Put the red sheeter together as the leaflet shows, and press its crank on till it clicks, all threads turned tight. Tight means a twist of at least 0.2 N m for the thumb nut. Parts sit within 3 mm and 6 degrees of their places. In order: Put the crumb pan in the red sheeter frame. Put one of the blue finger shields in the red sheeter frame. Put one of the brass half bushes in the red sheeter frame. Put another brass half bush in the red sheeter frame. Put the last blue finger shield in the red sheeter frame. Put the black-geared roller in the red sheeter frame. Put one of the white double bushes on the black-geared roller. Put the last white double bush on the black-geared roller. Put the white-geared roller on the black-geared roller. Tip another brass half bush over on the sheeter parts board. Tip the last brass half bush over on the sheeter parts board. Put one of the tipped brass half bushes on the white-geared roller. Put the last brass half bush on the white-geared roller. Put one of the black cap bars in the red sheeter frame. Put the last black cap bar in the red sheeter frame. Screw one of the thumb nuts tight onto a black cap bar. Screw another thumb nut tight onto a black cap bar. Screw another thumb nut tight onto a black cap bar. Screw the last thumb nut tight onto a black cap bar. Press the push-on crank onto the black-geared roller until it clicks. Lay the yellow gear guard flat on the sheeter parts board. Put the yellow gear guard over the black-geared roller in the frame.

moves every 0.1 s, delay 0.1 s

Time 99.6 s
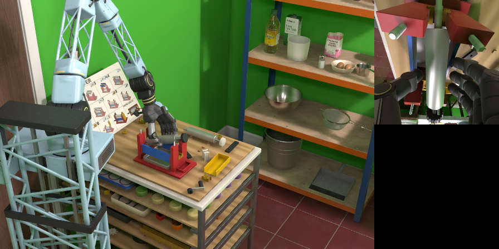C530 R470801733533594486545497589052t500461676i530537678m500537679r470536678e400632725

R500474499
R500484501
R500494500
hold
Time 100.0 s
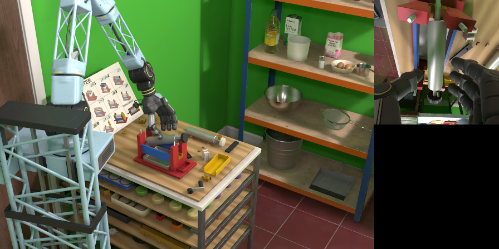C530 R470791733533594487545497589053t500461676i530537678m500537679r470536678e398624716

hold
hold
Rt500498501i500504501m500503500r500505501
Rt500485504i500520502m500516503r500521503
Rt500465505i500551500m500533504r500551500
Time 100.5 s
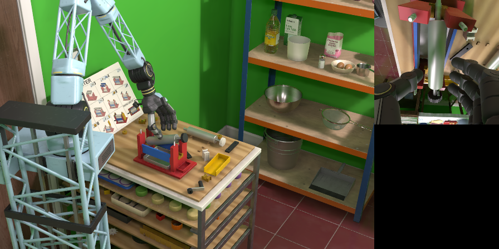C530 R470791733533594487545497589053t500460676i530537678m500537679r470537678e398624716

Rt500452500i500568488m500546500r500568488
Rt500459496i500558482m500536497r500558482
Rt500476494i500539479m500523495r500534483
Rt500489496r500516489
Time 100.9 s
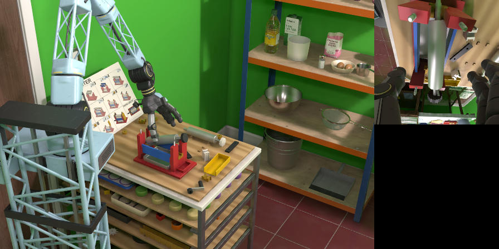C530 R470791733533594487545497589140t500417680i530603672m500581681r470604672e398624716

Rt500496498i500511492r500512490
Ri500505496
R506494497t500503500m500497500
R516484492t500506500m500493500
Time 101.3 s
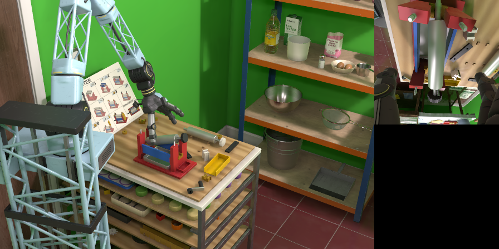C530 R470791733533594487545497589152t500408676i530624658m500590678r470622658e398624716

R529477485t500509500m500490500
R539479479t500510499m500490499
R542486477t500509499m500490500
R540494478t500508499m500490500
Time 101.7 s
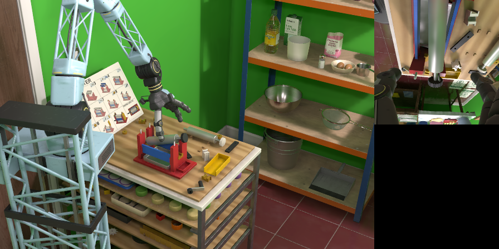C530 R480783728533594487545497589139t500417677i530624657m500580678r470624657e404620709

R530498484501500499500t500507500m500489500
R515500492t500507500m500489500
Rt500507500m500489500
Rt500507500m500489500
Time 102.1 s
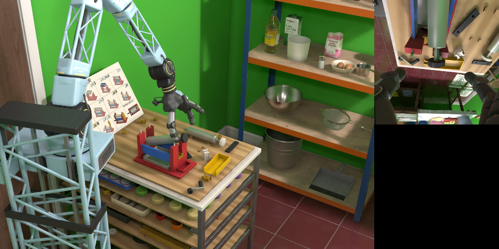C530 R492782722533594488545496589117t500426676i530624657m500567678r470624657e413619706

R499500500t500508500m500488500
Rt500508500m500488500
Rt500509500m500488500
Rt500509500m500488500
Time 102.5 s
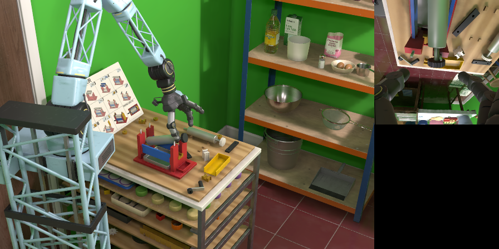C530 R492782722533594488545496589095t500434676i530624657m500553678r470624657e412619706

Rt500509500m500489500
Rt500509500m500495500
Rt500509500m500496500
Rt500509500
